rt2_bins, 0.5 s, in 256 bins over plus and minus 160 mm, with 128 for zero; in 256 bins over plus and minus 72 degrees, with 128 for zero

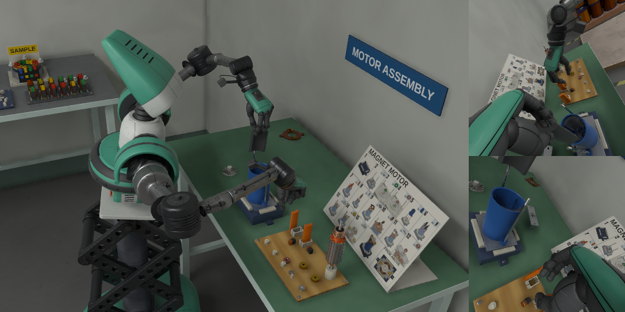R 481 -256 171, 0 0 -100, 64 77 0, 25, tips 15 27 124, 23 67 126, 6 67 126, -10 40 66, -21 39 59. L 421 -35 319, -1 0 -100, -55 83 0, 5, tips 10 -37 123, 24 -55 125, 7 -58 126, -10 -43 56, -22 -42 51. Base. Camera 75 -1472 1161, 16 83 -54, 99 -17 3

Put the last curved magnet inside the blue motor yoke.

0 128 128 128 128 128 128 190 128 128 128 128 128 128 128 128 128 128 128 128 128 128 128 127 127 96 128 128 127 255 129 128 128 128 129 127 129 128 127 128 128 128 128 128 128 128 128 128
